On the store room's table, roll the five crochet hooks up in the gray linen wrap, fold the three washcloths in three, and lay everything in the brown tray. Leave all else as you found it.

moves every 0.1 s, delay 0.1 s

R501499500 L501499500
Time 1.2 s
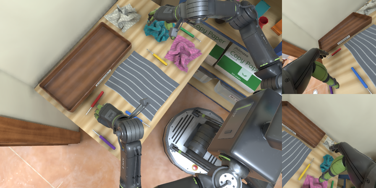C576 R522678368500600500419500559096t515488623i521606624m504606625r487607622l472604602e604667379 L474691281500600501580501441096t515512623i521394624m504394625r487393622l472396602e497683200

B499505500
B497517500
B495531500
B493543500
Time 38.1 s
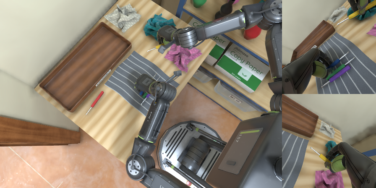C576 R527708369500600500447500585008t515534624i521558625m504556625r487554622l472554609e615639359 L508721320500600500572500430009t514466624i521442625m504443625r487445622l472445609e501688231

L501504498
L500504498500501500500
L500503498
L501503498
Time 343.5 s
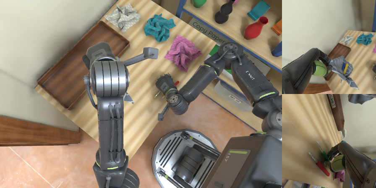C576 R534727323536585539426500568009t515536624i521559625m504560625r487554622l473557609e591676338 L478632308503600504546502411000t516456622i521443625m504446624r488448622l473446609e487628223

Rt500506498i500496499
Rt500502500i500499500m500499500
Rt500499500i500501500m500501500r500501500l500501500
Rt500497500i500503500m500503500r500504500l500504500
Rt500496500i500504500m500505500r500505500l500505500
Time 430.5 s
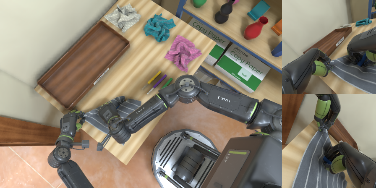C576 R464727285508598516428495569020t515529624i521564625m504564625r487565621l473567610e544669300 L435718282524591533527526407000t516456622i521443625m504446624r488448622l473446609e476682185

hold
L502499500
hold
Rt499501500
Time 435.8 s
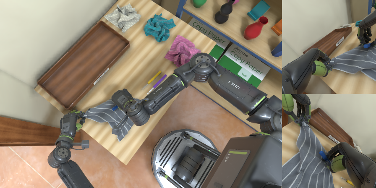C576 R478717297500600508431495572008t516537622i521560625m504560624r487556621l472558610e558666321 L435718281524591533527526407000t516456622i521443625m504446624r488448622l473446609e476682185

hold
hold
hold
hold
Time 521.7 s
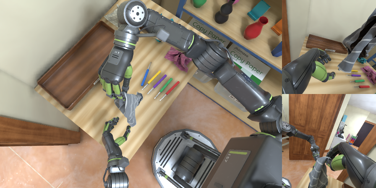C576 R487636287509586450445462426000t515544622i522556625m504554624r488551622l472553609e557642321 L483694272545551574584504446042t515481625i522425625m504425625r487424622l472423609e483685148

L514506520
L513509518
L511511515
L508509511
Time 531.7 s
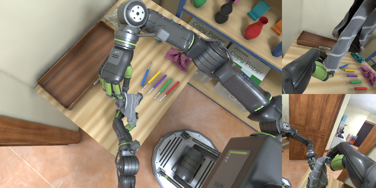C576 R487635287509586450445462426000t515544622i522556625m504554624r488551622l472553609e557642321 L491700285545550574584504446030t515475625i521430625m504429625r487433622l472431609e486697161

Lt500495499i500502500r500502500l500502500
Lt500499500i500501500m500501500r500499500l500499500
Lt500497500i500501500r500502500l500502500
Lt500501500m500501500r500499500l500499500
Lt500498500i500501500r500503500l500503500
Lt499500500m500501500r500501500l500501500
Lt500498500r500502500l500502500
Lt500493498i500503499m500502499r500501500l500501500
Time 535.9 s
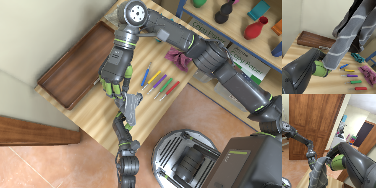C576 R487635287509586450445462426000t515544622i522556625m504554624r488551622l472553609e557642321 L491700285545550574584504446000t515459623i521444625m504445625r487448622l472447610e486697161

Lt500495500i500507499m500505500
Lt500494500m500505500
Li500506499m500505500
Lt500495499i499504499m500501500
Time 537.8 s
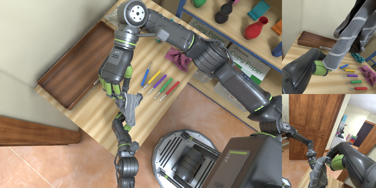C576 R487635287509586450445462426000t515544622i522556625m504554624r488551622l472553609e557642321 L490700284545549574584504446004t515462624i522444626m504443626r487445622l472443609e486696160

L499496496t500505500i499496499m500497499r500494500l500494500
L499494495t500508500i499492500m500492500r500491500l501492500
L499493494i500496500m500496500r500495500l500493500
L500492494t500506500i500494500m500494500r500493500l500492500
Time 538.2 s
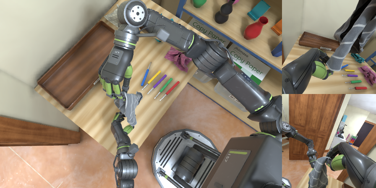C576 R487636287509586450445462426000t515544622i522556625m504554624r488551622l472553609e557642321 L489698282545550574584504446020t515470624i521436625m504436625r487436622l472435610e485695158

L500492495t500505500m500496500
L500493496t500504500i500496500m500496500r500496500l500496500
L500494496t500503500
hold
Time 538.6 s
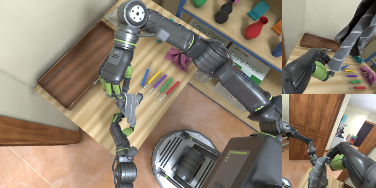C576 R487636287509586450445462426000t515544622i522556625m504554624r488551622l472553609e557642321 L489695279545550574584504446031t515476624i521430625m504430625r487430622l472428610e484692156

hold
L502499500
Lt501496500i500502500m500501500r500502500l500502500
Lt501492498i500504499m500502499
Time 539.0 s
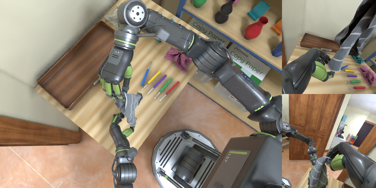C576 R487636287509586450445462426000t515544622i522556625m504554624r488551622l472553609e557642321 L489695279545550574584504446031t515476624i521430625m504430625r487430622l472428610e484692156

Lt500497500i500502500m500501500r500502500
Lt500493498i500504499m500503499
Lt500502501i500499500m500499500r500503500l500503500
Lt500497500i500502500m500501500r500503500
Lt500503501i500499501m500499501
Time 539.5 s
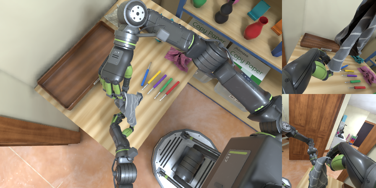C576 R487635287509586450445462426000t515544622i522556625m504554624r488551622l472553609e557642321 L489695279545550574584504446023t515470623i521434625m504432625r487433622l472431610e484692156

Lt500496499i500503500m500502500
Lt500501501i500501500m500503500
Lt500497500i500502500m500501500
Lt500499501i500503500m500504500r500503500l500503500
Lt500498500i500502500m500501500
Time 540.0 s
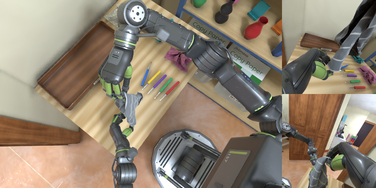C576 R487635287509586450445462426000t515544622i522556625m504554624r488551622l472553609e557642321 L489695279545550574584504446020t515469624i521435625m504434625r487434622l472432610e484692156

Lt500494498i500504499m500503499
Lt500499500i500501500m500501500
Lt500496499i500502500r500503500l501503500
Lt500500501i500502500m500504500
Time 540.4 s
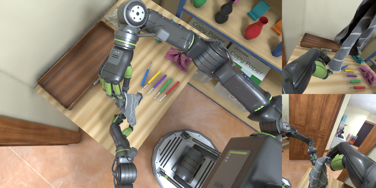C576 R487635287509586450445462426000t515544622i522556625m504554624r488551622l472553609e557642321 L489695279545550574584504446013t515465623i521439625m504436625r487437622l472435610e484692156

Lt500502500i500499500m499500500
Lt500497499i500502499m500501499
Lt500500501i500501500m500502500
Lt500497500m500501500
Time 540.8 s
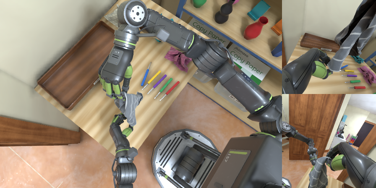C576 R487635287509586450445462426000t515544622i522556625m504554624r488551622l472553609e557642321 L489695279545550574584504446011t515465623i521440625m504438624r487440622l473438610e484692156

Lt501493498i500503499m500502500
Lt500501500i500500501m500501500
Lt500499500i500500501m500501500r500503500l500503500
Lt500496499i500502500m500501500r500504500l500504500
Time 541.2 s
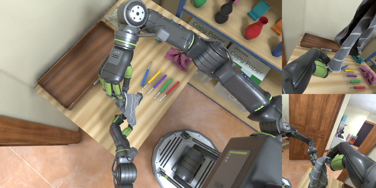C576 R487635287509586450445462426000t515544622i522556625m504554624r488551622l472553609e557642321 L489695279545550574584504446006t516462623i521441625m504440625r487440622l473438610e484692156

Lt501488496i500506497m500503499r500504500l500504500
Lt499502501i500502500m500503501r500501500l500500499
Lt499503501m500499500r500502500l500502500
Lt500498500i500504500m500499500r500502500l500502500
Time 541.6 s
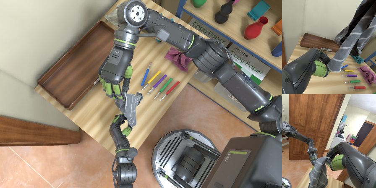C576 R487635287509586450445462426000t515544622i522556625m504554624r488551622l472553609e557642321 L489695279545550574584504446001t515459623i521444625m504442625r487444622l473442609e484692156

Lt501490497i500507498m500502499r500503500l500504500
hold
Lt500502502i500502501m500503501r500505500l500505500
Lt500506502i500499500m500503501r500505500l500505500
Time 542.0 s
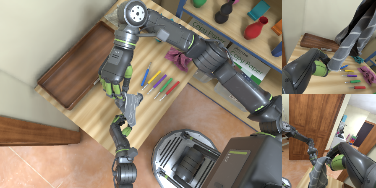C576 R487636287509586450445462426000t515544622i522556625m504554624r488551622l472553609e557642321 L489695279545550574584504446000t515458623i521445626m504444624r487447622l473446609e484692156

Lm500503501r500506500l500505500
Lm500505500
Lm500505500
Lm500505500
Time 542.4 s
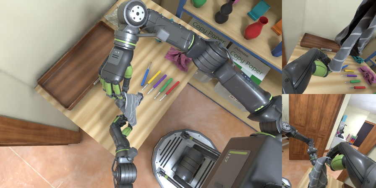C576 R487635287509586450445462426000t515544622i522556625m504554624r488551622l472553609e557642321 L489695279545550574584504446002t515463625i521444625m504449625r487453622l472451609e484692156

Lt500497499m500500499r500498500l500499500
Lt500491497i499503499m500501499r500499500
Lt501486495i499506498m500502498r500496500l500496500
Lt501486496i499507498r500500499l500499500
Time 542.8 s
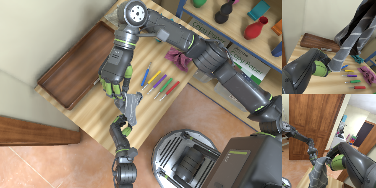C576 R487635287509586450445462426000t515544622i522556625m504554624r488551622l472553609e557642321 L489695279545550574584504446000t515458623i521445625m504451625r487452622l472449609e484692156

Lt501489496l500501500
Lt501489496r500501500
Lr500501501
Lm501502499
Lr500501500
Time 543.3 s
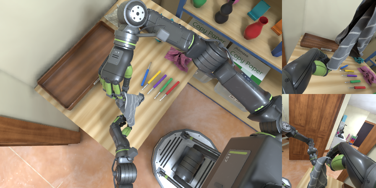C576 R487635287509586450445462426000t515544622i522556625m504554624r488551622l472553609e557642321 L489695279545550574584504446000t515457623i520445625m504451624r487452622l472450609e484692156

hold
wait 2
Lt501489496
hold
hold
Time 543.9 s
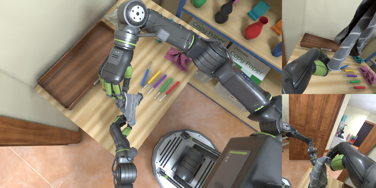C576 R487636287509586450445462426000t515544622i522556625m504554624r488551622l472553609e557642321 L489695279545550574584504446000t515457623i520445625m505451624r487453622l472450609e484692156

hold
hold
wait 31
L499496498499500501500e496493498
L495493495
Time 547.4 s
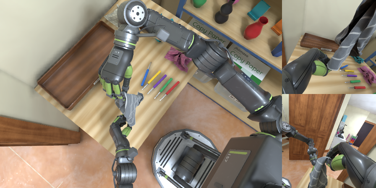C576 R487636287509586450445462426000t515544622i522556625m504554624r488551622l472553609e557642321 L489695279545550574584504446000t515457623i520445625m505451624r487453622l472450609e484691155

L492491493498501502500
L490490492498501503500
L489487491498501503500
L488486490497501503500
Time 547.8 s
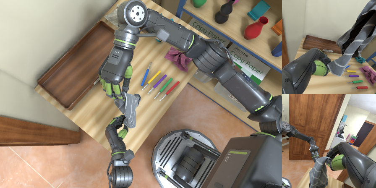C576 R487635287509586450445462426000t515544622i522556625m504554624r488551622l472553609e557642321 L485692276544553572584505445000t515457623i520445625m505451624r487453622l472450609e482687153

L487486489497501504500
L487486489497501504500
L487486489498501503500
L488487489498501503500
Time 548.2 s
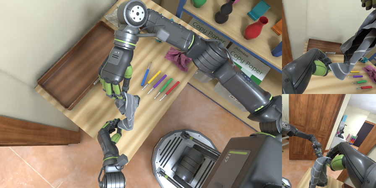C576 R487636287509586450445462426000t515544622i522556625m504554624r488551622l472553609e557642321 L479686271542558569582507444000t515457623i520445625m505451624r487453622l472450609e480680150

L489487490498502503500
L490488492498501503500
L492490493498501502500
L495492495498501502500
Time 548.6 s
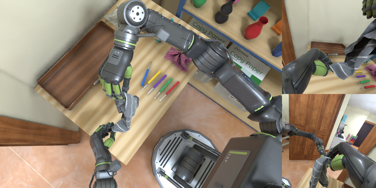C576 R487636287509586450445462426000t515544622i522556625m504554624r488551622l472553609e557642321 L473682267541562567581509442000t515457623i520445625m505451624r487453622l472450609e479674146

L498495497
hold
L501499500
hold
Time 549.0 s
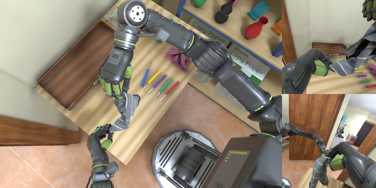C576 R487636287509586450445462426000t515544622i522556625m504554624r488551622l472553609e557642321 L472680266541563566581509441000t515457623i520445625m505451624r487453622l472450609e479672145

hold
hold
hold
hold
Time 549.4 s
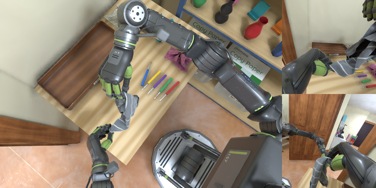C576 R487636287509586450445462426000t515544622i522556625m504554624r488551622l472553609e557642321 L472680266541563566581509441000t515457623i520445625m505451624r487453622l472450609e479672145

hold
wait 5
R502499501
R504502504500503500500 L500496499499500501500
R505506507501506499500 L498493498499500502500
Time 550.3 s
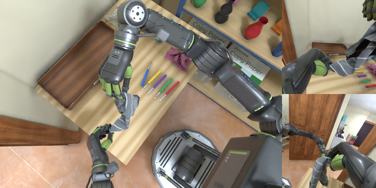C576 R487636287509586450445462426000t515544622i522556625m504554624r488551622l472553609e557642321 L472681266541563566581509441000t515457623i520445625m505451624r487453622l472450609e479672145

R507510510501508499500 L497490498498500503500
R508512511500509499500 L497488498498500504500
R508515513500511499500 L497486498498500505500
R508516514500513498500 L496485498497501505500
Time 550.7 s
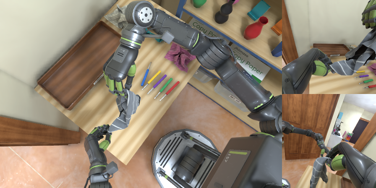C576 R489640290505586450436464432000t515544622i522556625m504554624r488551622l472553609e563647327 L470677265538566564580511441000t515457623i520445625m505451624r487453622l472450609e478670146

R508518514499514498500 L495483498497501506500
R508520514499515497500 L496483499497501506500
R506521512499516497500 L497482500497501507500
R504522509499516496500e526513512 L497480501497502508500
